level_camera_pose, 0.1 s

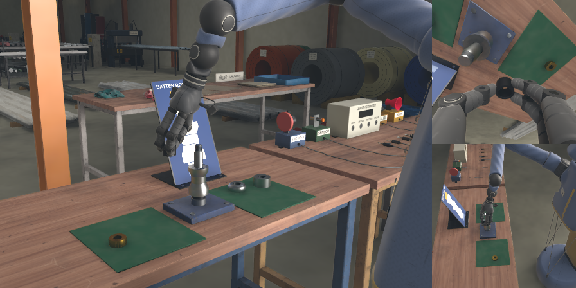R -121 306 1153, -35 93 9, -36 -4 -93, 26, tips 0 -25 176, 15 23 178, -15 24 178. Base. Camera 508, 0 25 97, 100 -1 0
R470576538465593509464496407026t500500500i500500500m500500500 B500500500

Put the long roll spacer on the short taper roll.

R478569542466594510462496407011t500511496i500491497m500491497
